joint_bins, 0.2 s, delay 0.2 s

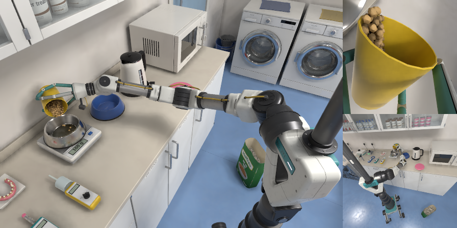R joints 62 41 -31 55 98 -22 -47, 952 -460 1125, 97 24 -1, 1 -2 100, 46, tips 0 -69 201, 11 6 199, 0 7 198. Torso joints 351. Base. Camera 439 397 1798, -6 -73 -68, -100 7 1

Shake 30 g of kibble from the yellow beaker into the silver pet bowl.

134 123 136 112 138 116 114 45 128 128 128 128 128 128 128 128 128 128 128 128 128
